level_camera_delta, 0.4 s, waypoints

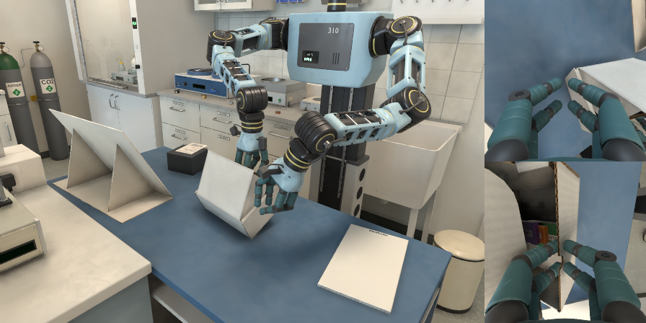R 31 402 898, 2 100 2, 75 -3 66, 0, tips 19 -10 130, 19 4 129, -19 4 130, -19 -10 131. L 61 398 704, -41 89 20, -48 -40 78, 7, tips 18 11 131, 19 -12 131, -19 -12 131, -19 12 131. Base. Camera 1407, 0 38 93, 100 -1 0

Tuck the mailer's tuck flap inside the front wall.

R493493493506500493500t500513494i500484491m500481488r500520490 L500500500500500500499t500500500i500500500m500500500r500500500 B500500500
